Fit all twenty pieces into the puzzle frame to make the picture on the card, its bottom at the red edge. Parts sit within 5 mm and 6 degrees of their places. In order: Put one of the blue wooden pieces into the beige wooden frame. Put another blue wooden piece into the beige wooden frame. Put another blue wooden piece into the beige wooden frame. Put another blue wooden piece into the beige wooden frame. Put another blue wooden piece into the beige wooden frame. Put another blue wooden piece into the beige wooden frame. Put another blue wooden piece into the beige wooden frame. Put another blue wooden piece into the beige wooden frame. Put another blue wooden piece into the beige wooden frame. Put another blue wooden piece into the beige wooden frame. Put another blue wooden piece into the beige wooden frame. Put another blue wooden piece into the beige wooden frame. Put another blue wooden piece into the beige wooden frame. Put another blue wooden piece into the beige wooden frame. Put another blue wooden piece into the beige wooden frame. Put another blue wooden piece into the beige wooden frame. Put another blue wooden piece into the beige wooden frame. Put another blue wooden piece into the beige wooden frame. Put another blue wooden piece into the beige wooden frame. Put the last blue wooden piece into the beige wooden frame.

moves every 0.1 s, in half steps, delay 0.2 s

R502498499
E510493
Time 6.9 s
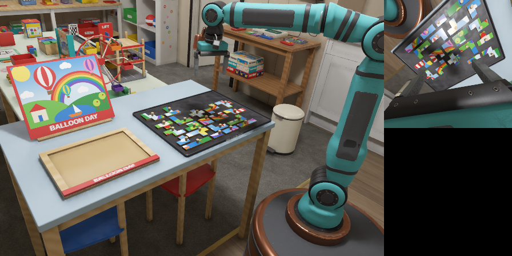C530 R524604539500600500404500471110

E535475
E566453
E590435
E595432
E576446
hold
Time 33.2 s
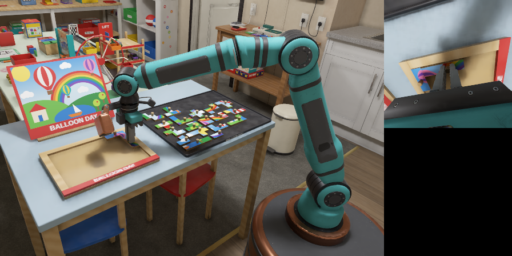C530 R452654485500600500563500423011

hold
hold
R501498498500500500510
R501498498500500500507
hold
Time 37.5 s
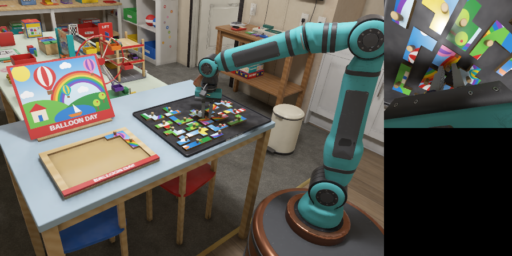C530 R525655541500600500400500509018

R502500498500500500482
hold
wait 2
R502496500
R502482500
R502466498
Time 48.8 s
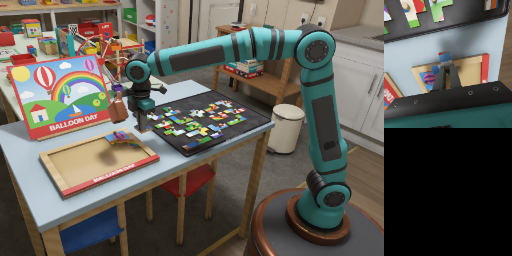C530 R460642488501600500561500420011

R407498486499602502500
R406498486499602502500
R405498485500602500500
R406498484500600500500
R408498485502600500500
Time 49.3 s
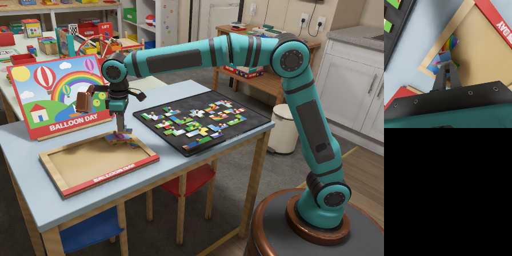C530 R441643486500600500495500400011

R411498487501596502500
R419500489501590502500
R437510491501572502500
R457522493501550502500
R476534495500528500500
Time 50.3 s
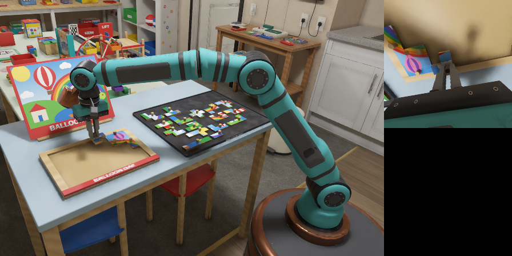C530 R419650483500600500423500436011

hold
R503498500
hold
hold
hold
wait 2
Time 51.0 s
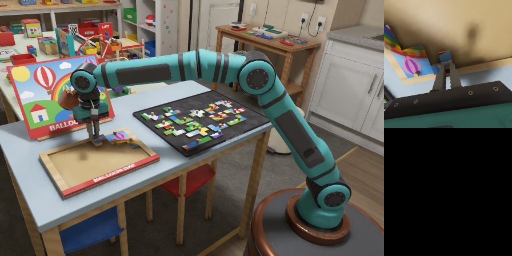C530 R419651483500600500423500436011

hold
R503494500
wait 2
R501498498
R500502497
R500506497
R501508498
R503510503
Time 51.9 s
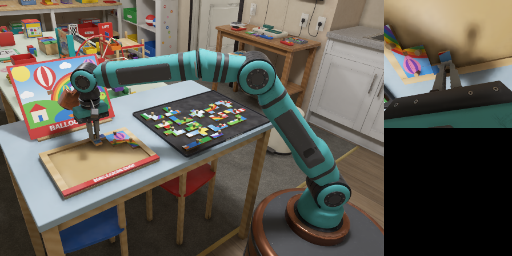C530 R419651483500600500423500436011

R505508504
R505508504
R505504504
hold
R503500503
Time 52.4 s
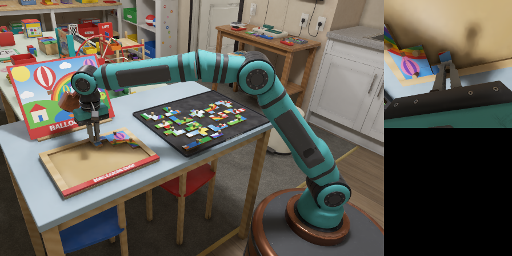C530 R419654483500600500423500436011

hold
R503498500
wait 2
R501496498500498500510
R501496498500500500507
hold
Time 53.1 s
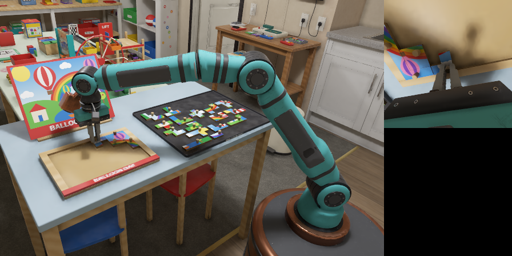C530 R419654484500600500423500436011

hold
R504486498
R504466498
R510446500502496501500
R522436505502488501500
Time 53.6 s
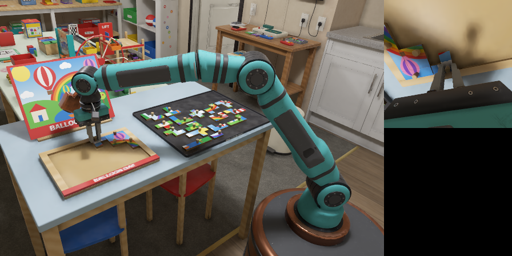C530 R419654484500600500423500436018

R550440515500472500504
R587452527500452500500
R622468539500434500500
R647480547500420500500
R659492550500412500500
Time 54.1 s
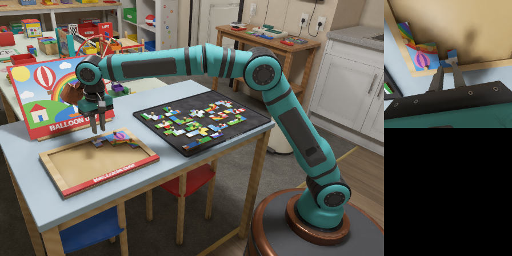C530 R425644486500600500431500428022

R665500553500408500500
R666504553500408500500
R667504552500406500500
R668506553500408500500
R667506554500406498500
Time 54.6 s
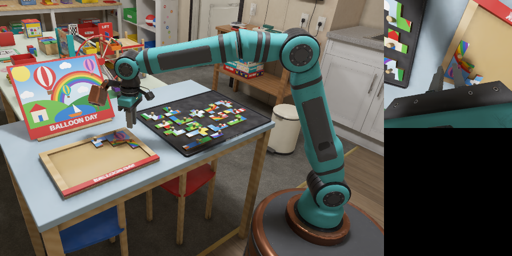C530 R455643495500600500482500402022

R666506554500408498500
R667506553500408498500
R666504552500408500500
R668504552500408500500
R666504553501408498500
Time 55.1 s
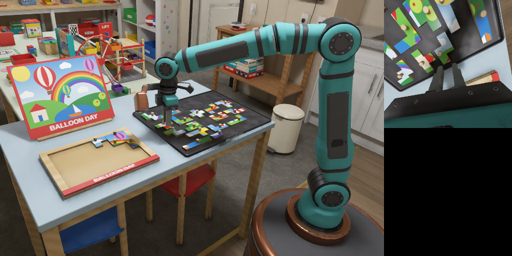C530 R487645506500600500544500410022

R665502554501408498500
R661506552501410499500
R656510550502412499500
R632516542502426499500
R599518531501444497500
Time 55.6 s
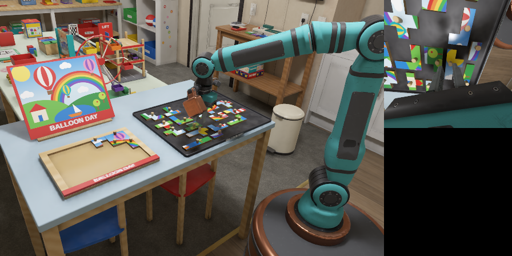C530 R520646517499600500589501454022

R561514520501466498500
hold
R513500504
hold
R504498500500500500500
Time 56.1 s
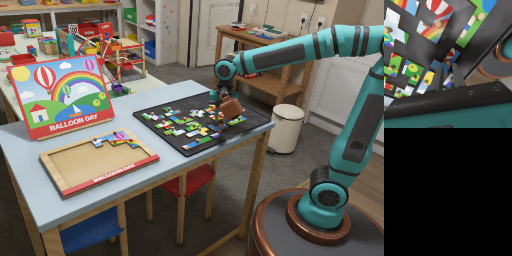C530 R539649523500600500599500490022

hold
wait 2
R500512498
R500528500
R500536500
R502532500500500500496
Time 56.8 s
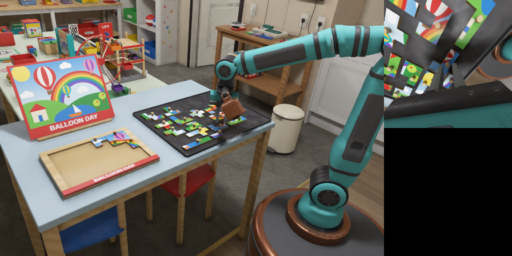C530 R539650523500600500600500490022

R502520498
R502512498
hold
R502502500500500500482
hold
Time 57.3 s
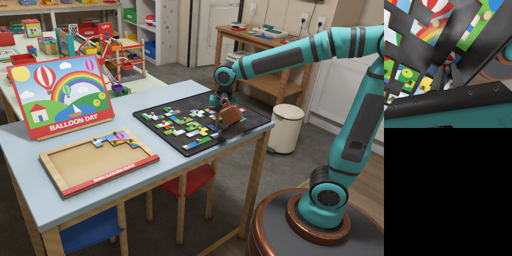C530 R539656523500600500600500490018

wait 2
R502496500
R502482500
R500466498500502500500
R491446493500508500500
R475434488500518500500
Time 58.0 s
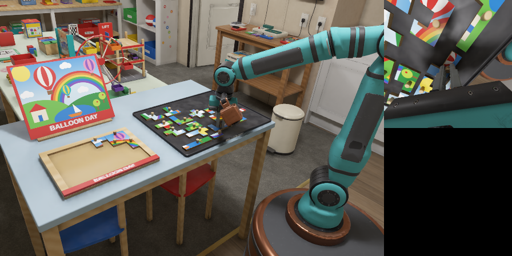C530 R539655523500600500600500490011

R443434476500540500500
R411442466500562500500
R381462453500582500500
R365478449501594502500
R358492444501600502500
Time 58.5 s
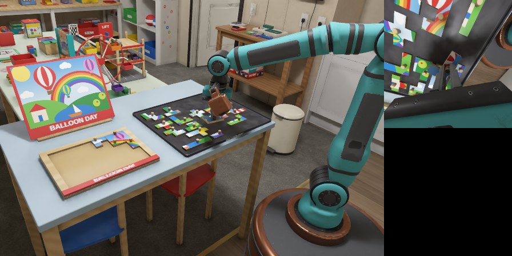C530 R530644520501600500595499468011

R356496443499602503500
R356498443500602503500
R356498442500602503500
R356500443500602503500
R356500442501602503500
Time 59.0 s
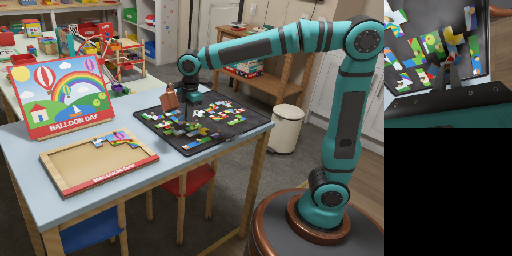C530 R501642509501600500553500415011

R355500444499602502500
R355498443500602502500
R355498444500602502500
R356498444500602502500
R355498444500602502500
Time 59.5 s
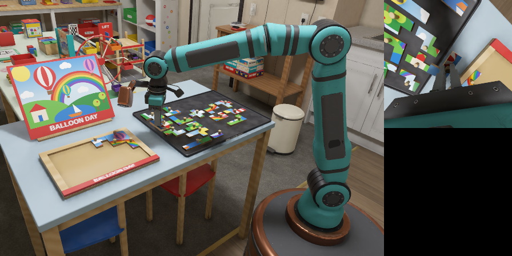C530 R473642498501600500486500401011

R355498442501602502500
R356498443501602502500
R357498443500602500500
R357498444500602500500
R356500444499600502500
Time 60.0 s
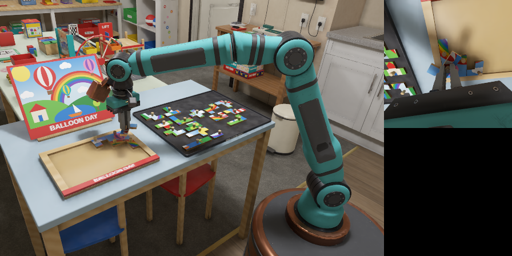C530 R444642488500600500426500433011

R362500446499598502500
R373500451499590502500
R401510460500572500500
R431522471500550500500
R464534485
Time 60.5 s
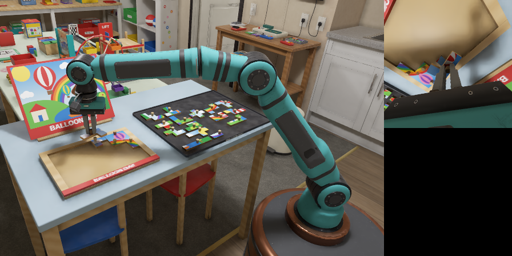C530 R416643477500600500400500493011

R486538495500512502500
R498534498
R502526498
hold
hold
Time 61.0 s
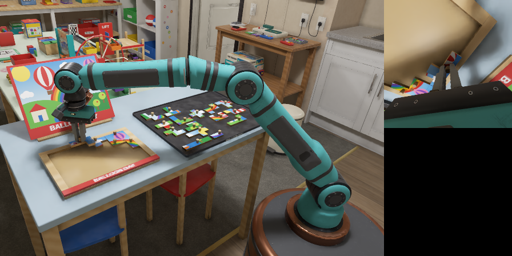C530 R409650475500600500401500510011

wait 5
R502504500
R502510502
R502514504
R502514504
R502510504
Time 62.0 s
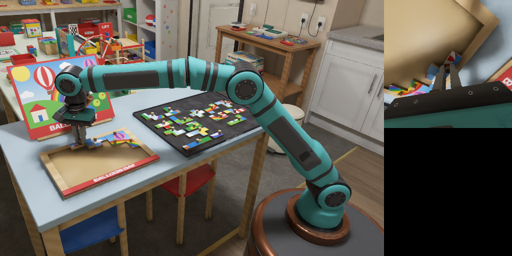C530 R409652475500600500401500510011

R502506502
R502502502
hold
hold
R502498500500500500510
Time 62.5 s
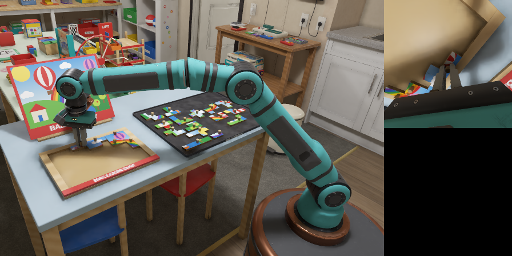C530 R409654475500600500401500510011

R502498500500500500507
hold
hold
R502492498
R502474498
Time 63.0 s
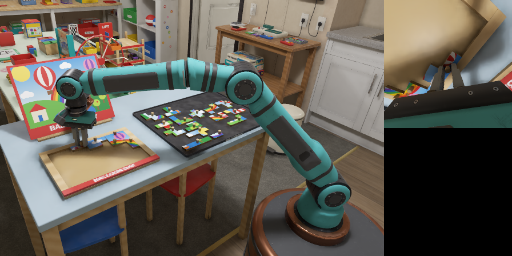C530 R409655476500600500401500510018

R504454500
R515440507500498500500
R532436515500494500504
R566448536500490500500
R599460553500486500500
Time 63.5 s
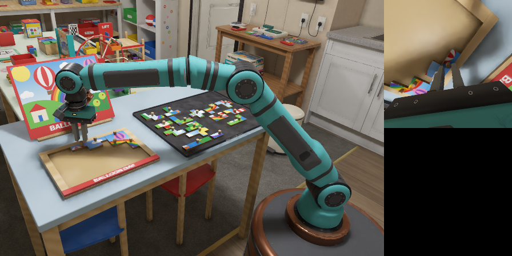C530 R410649476500600500400500510018

R630474570502482500500
R647486579502478500500
R655494584502476500500
R658500588500476500500
R657500587500476500500
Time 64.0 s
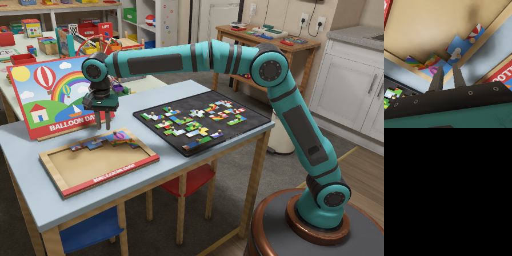C530 R431643488500600500400500499022

R657502586500478500500
R657502585500478500500
R659502585502478500500
R659502586502476498500
R659502587502476498500
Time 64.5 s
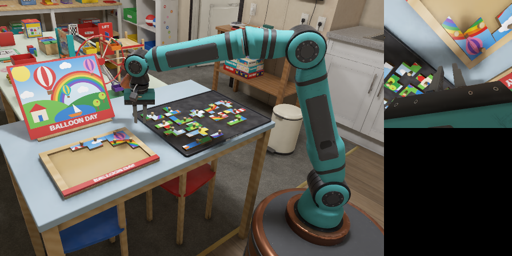C530 R461644505499600499401499483022

R657502586500476498500
R657502587500476500500
R658502586500478500500
R659502586502478501500
R658502587503478499500
